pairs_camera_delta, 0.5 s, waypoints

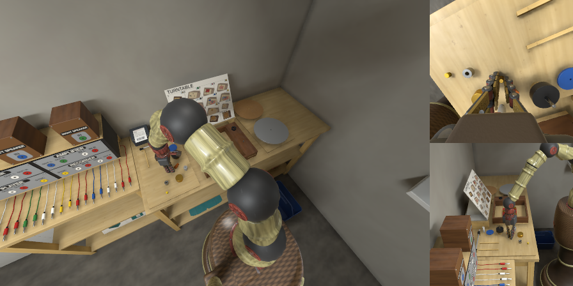R -271 159 955, 0 60 80, -11 -79 60, 10. Base. Camera 899, 0 -60 -80

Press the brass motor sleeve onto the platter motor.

position x=+0 y=+0 z=+0 rotation rx=+0.0 ry=-0.1 rz=+0.0 grip=-10
